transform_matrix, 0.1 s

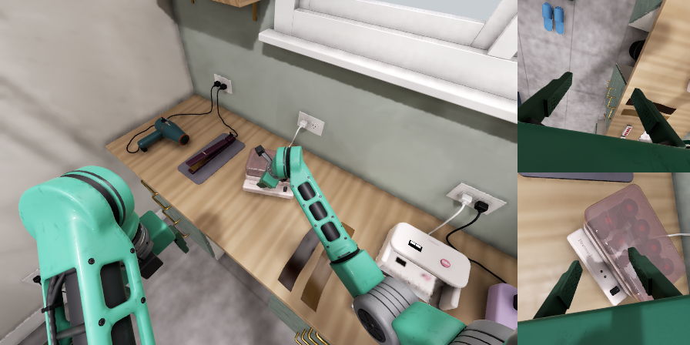R 535 -464 94, 48 -24 -84, 9 -94 32, 80. L 475 -31 272, 0 0 -100, 0 -100 0, 104. Camera 247 -59 730, 39 -49 -78, -78 -62 0
right matrix: 0.872 0.088 0.481 0.535 0.228 -0.943 -0.241 -0.464 0.433 0.320 -0.843 0.094; gripper: 0.080
left matrix: 1.000 0.000 -0.001 0.475 0.000 -1.000 0.001 -0.031 -0.001 -0.001 -1.000 0.272; gripper: 0.104

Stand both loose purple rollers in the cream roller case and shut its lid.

right matrix: 0.872 0.089 0.481 0.534 0.228 -0.944 -0.239 -0.463 0.433 0.318 -0.844 0.092
left matrix: 1.000 0.000 0.000 0.475 0.000 -1.000 0.000 -0.031 0.000 0.000 -1.000 0.272
